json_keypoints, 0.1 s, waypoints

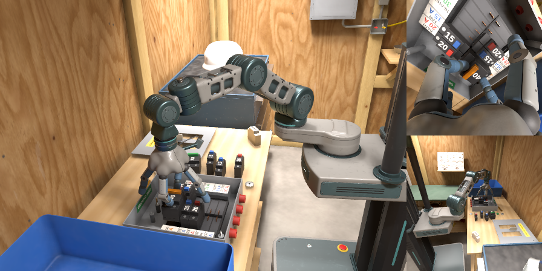R 568 341 117, -1 -1 -100, 11 99 -1, 38, tips 0 -28 156, 97 0 156, 0 28 157, -97 0 156. Base. Camera 330 1069 704, 17 -87 -47, -99 -16 -6
{"arm": {"points": [568.8, 341.9, 236.9, 564.7, 312.4, 117.1, 571.3, 369.6, 116.6], "thumb": [0.0, -28.4, 155.9], "index": [97.1, 0.0, 156.2], "middle": [0.0, 28.2, 156.7], "ring": [-96.9, 0.0, 155.7]}, "base": [0.0, 0.0, 0.000]}

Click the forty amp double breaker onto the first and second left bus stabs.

{"arm": {"points": [564.6, 342.9, 216.1, 561.2, 319.0, 96.5, 566.2, 362.4, 95.7], "thumb": [0.0, -11.2, 148.4], "index": [97.0, 0.0, 156.3], "middle": [0.0, 0.2, 141.7], "ring": [-97.0, 0.0, 155.7]}, "base": [-0.1, 0.0, 0.000]}
